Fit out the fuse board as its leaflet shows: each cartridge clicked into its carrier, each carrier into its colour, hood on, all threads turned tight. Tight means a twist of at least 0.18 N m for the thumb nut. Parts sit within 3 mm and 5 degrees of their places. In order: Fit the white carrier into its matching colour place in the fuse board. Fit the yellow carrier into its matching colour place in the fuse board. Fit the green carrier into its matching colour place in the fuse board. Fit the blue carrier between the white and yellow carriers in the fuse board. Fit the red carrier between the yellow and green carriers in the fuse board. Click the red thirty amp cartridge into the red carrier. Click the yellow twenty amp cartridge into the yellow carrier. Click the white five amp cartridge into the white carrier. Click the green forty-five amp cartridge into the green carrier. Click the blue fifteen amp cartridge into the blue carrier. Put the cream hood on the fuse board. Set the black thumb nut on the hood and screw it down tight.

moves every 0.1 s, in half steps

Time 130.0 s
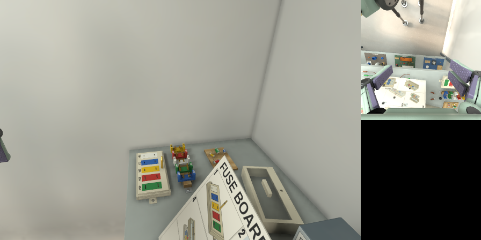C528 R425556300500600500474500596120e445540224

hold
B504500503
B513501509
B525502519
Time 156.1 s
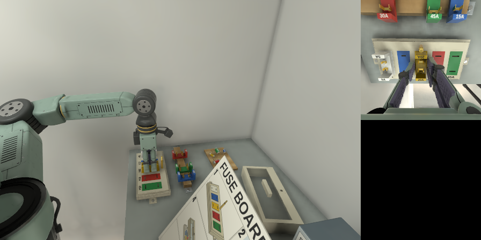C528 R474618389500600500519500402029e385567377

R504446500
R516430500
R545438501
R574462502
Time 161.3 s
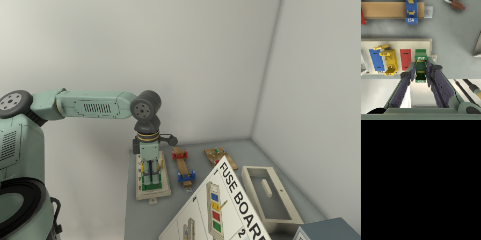C528 R478614368500600500518500402023e389561376

R500520500
hold
hold
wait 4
R500504500
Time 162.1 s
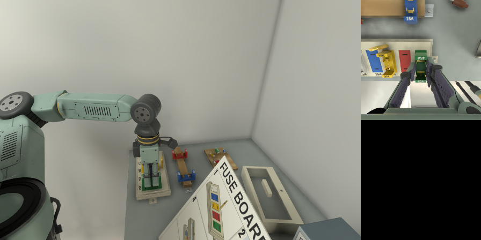C528 R478616368500600500518500402023e389562377

R500510500
R500512500
R500510500
R500506500
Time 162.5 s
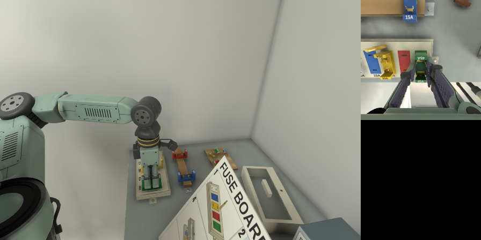C528 R478617368500600500518500402023e389562377

hold
hold
R500508500
R500514500
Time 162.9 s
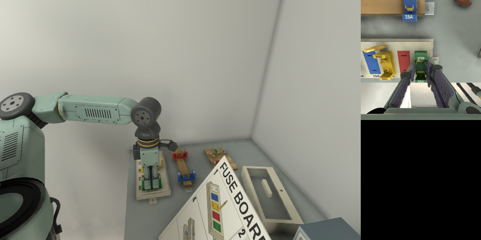C528 R478618368500600500518500402023e389563377

R500518500
R500518500
R500522500
R501524502
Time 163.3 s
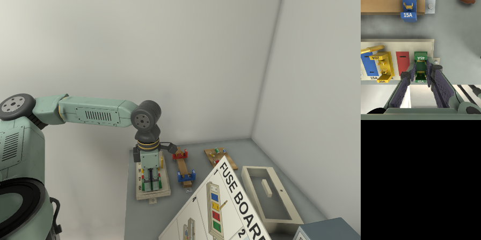C528 R478620368500600500518500402023e388564377

R500518500
hold
R500508500
R500498500
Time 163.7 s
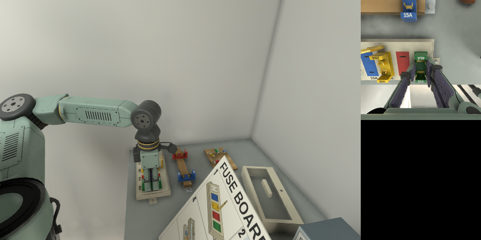C528 R478620368500600500518500402023e388564377

R500496500
hold
hold
R500496500501500502510
R500496500501500502506
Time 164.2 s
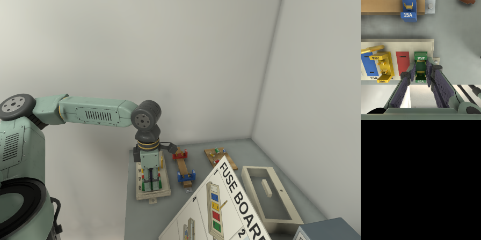C528 R478620368500600500518500402024e388563377

hold
hold
hold
hold
R500488500
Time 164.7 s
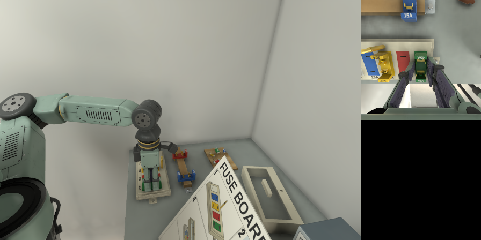C528 R478620368499600500518500402029e389563377

R501472502
R505446501
R515430505
R542440515
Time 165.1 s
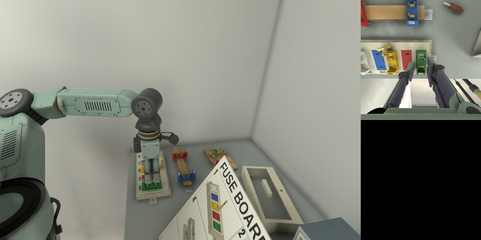C528 R479611369500600500518500402029e390559376

R568462524
R587482531500500500500
R592496533
R586504530e585512528
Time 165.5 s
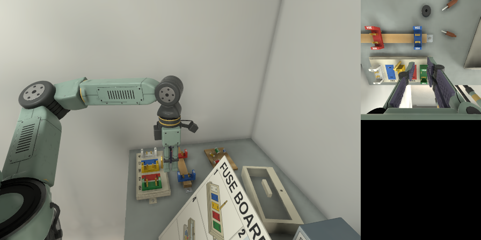C528 R496604375499600500518500402029e407555381

R575510527e578536532
R551526518e549542526
R530540510
R512542504
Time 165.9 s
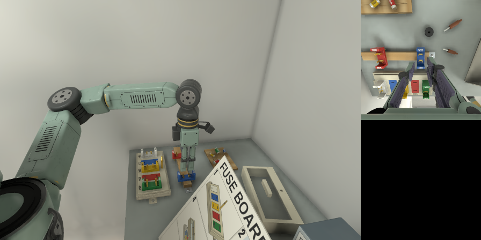C528 R507609379499600500518500402029e419561386

R503532501
R500518500
R500506500
hold
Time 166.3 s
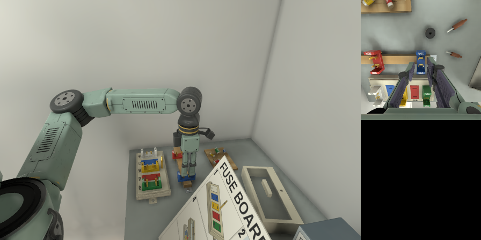C528 R508613379500600500518500402029e419563387

hold
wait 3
R500510500
R500520500
R500528500499500498500
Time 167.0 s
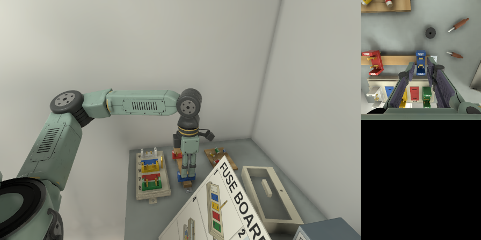C528 R508615379500600500518500402029e418564387

R500532500
R500530500
R500524500
R499514498
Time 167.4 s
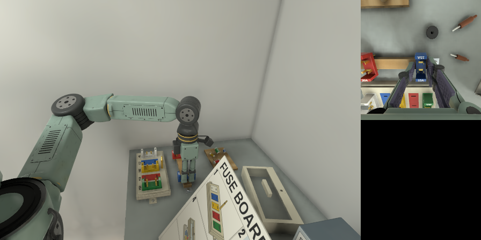C528 R508621379500600500518500402029e418567388

hold
R500500500
R500500500500500500471
hold
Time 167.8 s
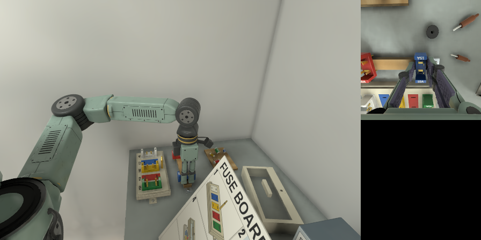C528 R508622379501600500518500402028e417567388

R500500500
hold
hold
hold
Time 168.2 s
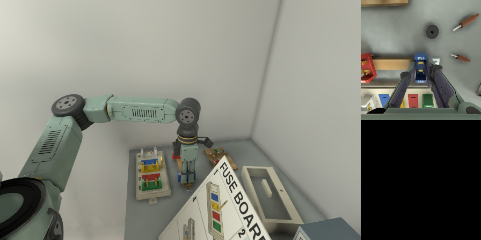C528 R508622379500600500518500402023e418567388

hold
hold
R500484500
R498462501
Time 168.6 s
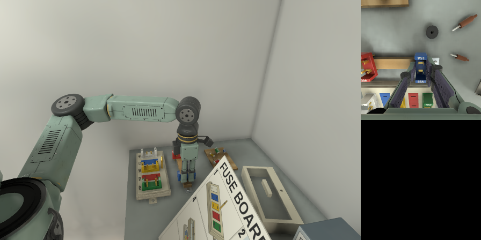C528 R508620379501600500518500402023e418567388

R495432503
R488412507
R462420523
R435442539
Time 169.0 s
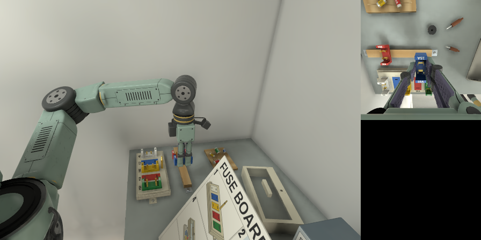C528 R504605381501600500518500402023e415560385

R412470551
R407492554
R406502557
R411504554
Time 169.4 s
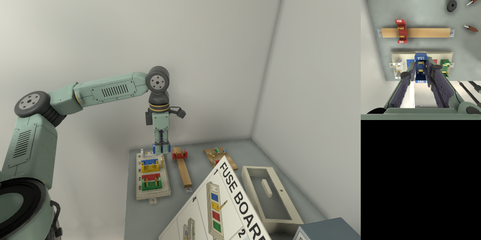C528 R483602394501600500518500402023e398563381

R427514542
R446530531
R471546518
R486554508e482512494
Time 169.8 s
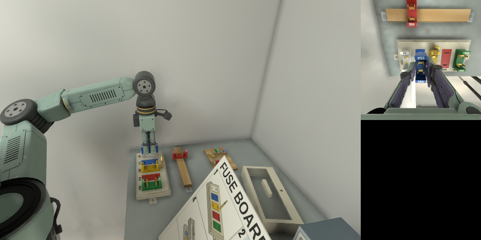C528 R473607399501600500518500402023e388568378

R495550503501500502500e488492491
R498540501e491492494
R500522500
hold
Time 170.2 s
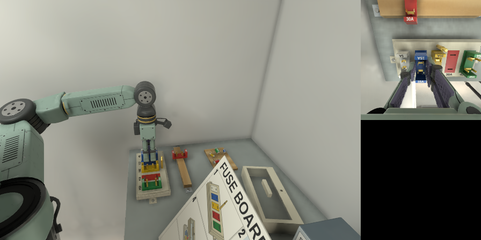C528 R473616400500600500518500402023e386568377

R500500500
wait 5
R498502501
R498506501
R500508500
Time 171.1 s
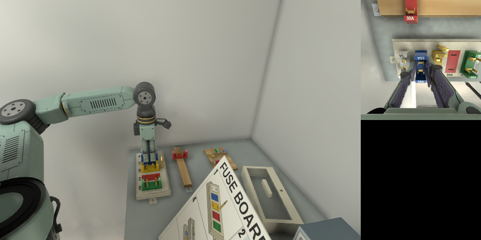C528 R472616400500600500518500402023e386568377

R500508500
R500508500
R500506500
hold
hold
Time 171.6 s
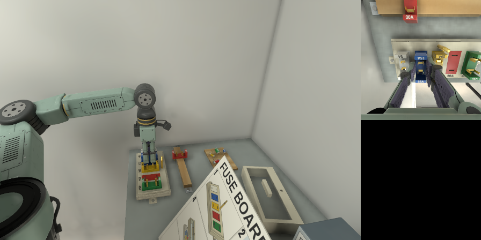C528 R472618400500600500518500402023e386569378

R500508500
R500514500
R500518500
R500520500
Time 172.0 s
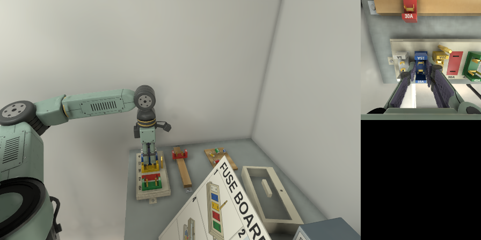C528 R472619399500600500518500402023e385569378

R500522500
R500524500
R500518500
hold
R500506500
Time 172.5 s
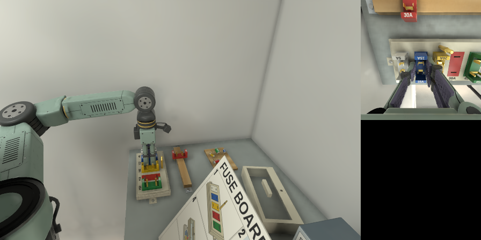C528 R472620399500600500518500402023e385570378

R500498500
R500496500
hold
hold
R500496500500500500510
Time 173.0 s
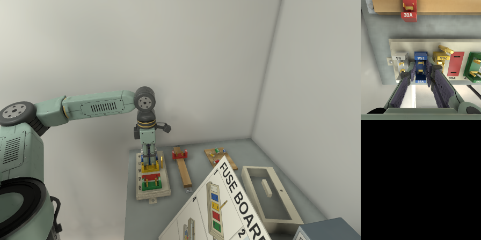C528 R472620399500600500518500402023e385570378

R500496500500500500506
hold
hold
hold
hold
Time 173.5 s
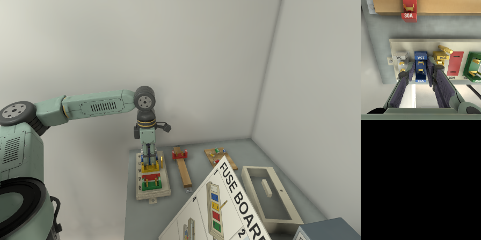C528 R472620399500600500518500402029e385570378

R500486500
R503470501
R505446501
R515432505
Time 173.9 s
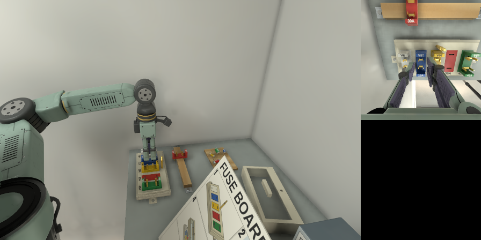C528 R473611400500600500518500402029e386567377

R542438515
R570462523
R589484530
R592496533
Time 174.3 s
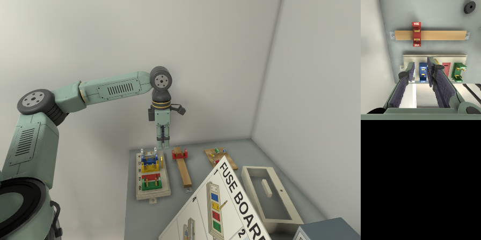C528 R488604405500600500518500402029e400561381

R586504530
R572512526
R551526518
R531540512
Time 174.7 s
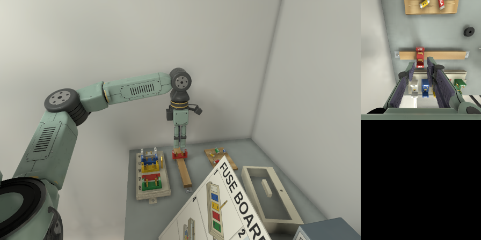C528 R501606409500600499518499402029e415562386

R510542505
R503532501
R500518500
R500508500
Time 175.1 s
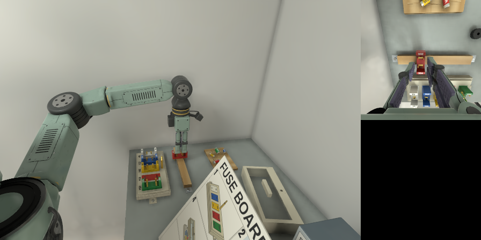C528 R502613410500600500518500402029e416565387

hold
hold
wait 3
R500508500
R500518500
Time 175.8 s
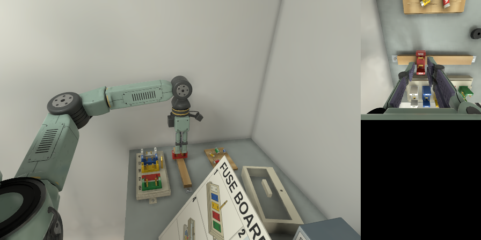C528 R502614410500600500518500402029e415566387

R498528501
R498532501
R499530498
R499524498
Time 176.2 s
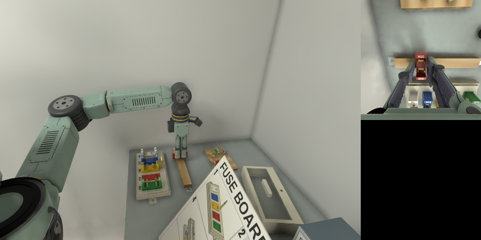C528 R502619410500600500518500402029e415568388

R500514500
hold
hold
R500500500498500501471
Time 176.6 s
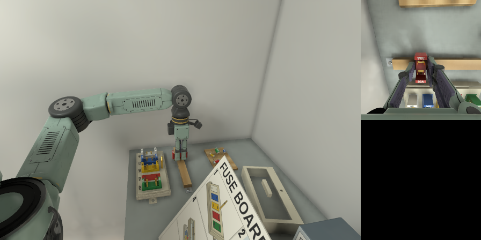C528 R502622410500600500518500402029e414569388

hold
hold
hold
hold
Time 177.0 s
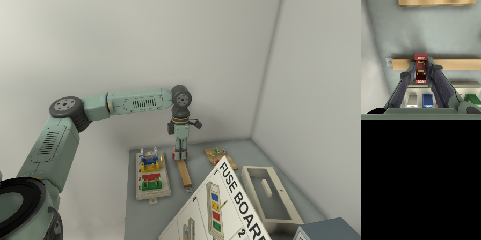C528 R502622410500600499518499402024e415569388

hold
hold
hold
R500484500
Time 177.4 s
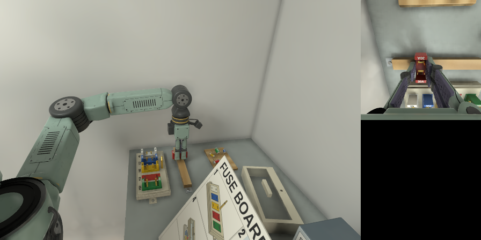C528 R502622410500600499518499402023e415569388

R500462500
R496432498
R491414489
R472420466
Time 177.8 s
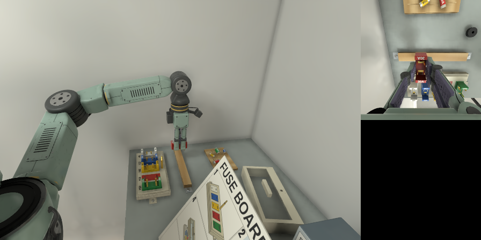C528 R501609409500600500518500402023e415563386

R452442440
R435468425
R431490418
R432502415498500501500
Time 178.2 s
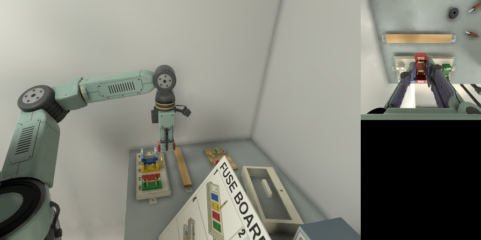C528 R487601393500600501518500402023e402558381

R433506417
R445516433
R459532452
R478546471
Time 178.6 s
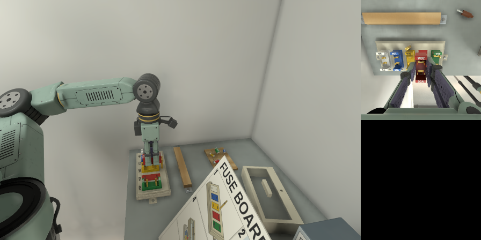C528 R478604381500600500518500402023e389559376

R489554486
R497552495
R499540498
R500522500
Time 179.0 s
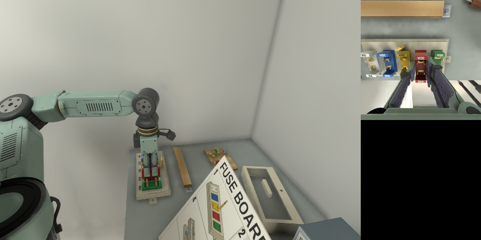C528 R476615379500600500518500402023e387564377

hold
R500500500
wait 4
R500502500
R499502498502500499500
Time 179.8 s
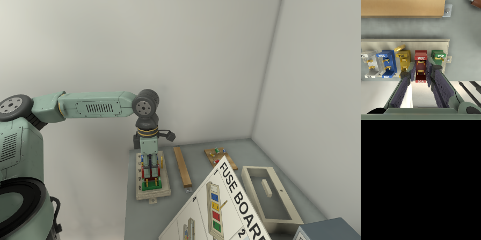C528 R476616379500600500518500402023e387564377

R499506498
R498508501
R498510501
R500508500
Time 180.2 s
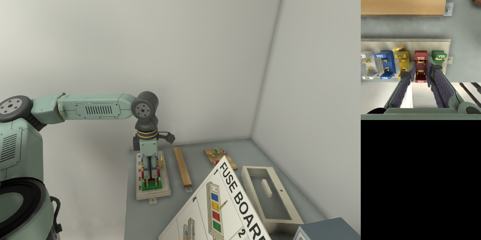C528 R476617379500600500518500402023e386565377

R500506500
hold
hold
hold
R500508500
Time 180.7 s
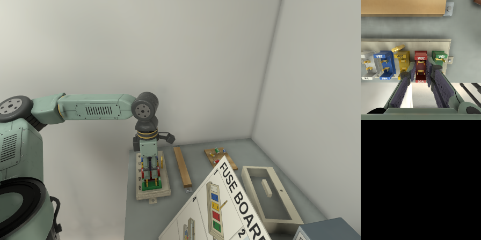C528 R476618379500600500518500402023e386565377

R500514500
R500518500
R500518500
R500522500
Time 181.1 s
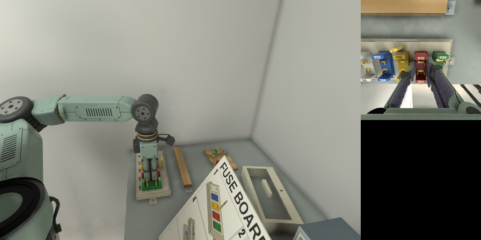C528 R476619379500600501519501402023e386566377

R500524500
R500520500
R500518500
R500508500
R500498500
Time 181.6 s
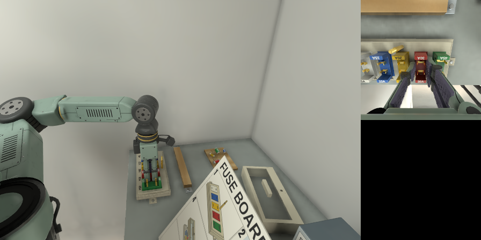C528 R476620379500600500518500402023e386566377

R499496498
hold
hold
R500496500500500500510
R500496500500500500506
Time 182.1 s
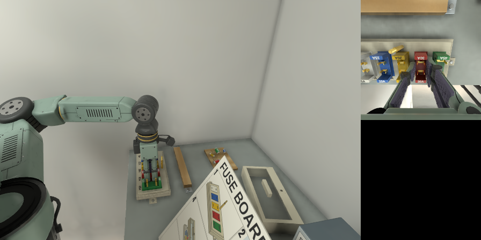C528 R476620379500600501518500402023e386566377

hold
hold
hold
hold
R500484500
